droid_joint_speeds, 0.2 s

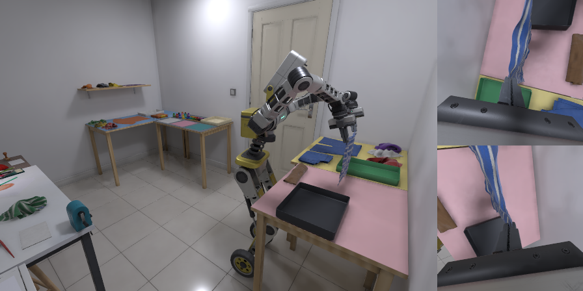R joints 143 11 -129 103 -61 59 -10, 453 -46 1076, 34 -4 -94, 93 -14 34, 2. L joints 115 58 -103 101 113 -68 -61, 488 198 1076, 26 -42 -87, -93 14 -34, 2. Torso joints 400. Base. Camera 428 -1255 1429, -49 80 -34, 86 51 -2

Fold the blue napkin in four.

[-0.07, -0.05, -0.06, 0.07, -0.10, -0.11, 0.12, 0.96, -0.08, 0.01, -0.05, 0.09, -0.15, 0.08, 0.04, 1.00, 0.000, 0.000, 0.000, 0.00]
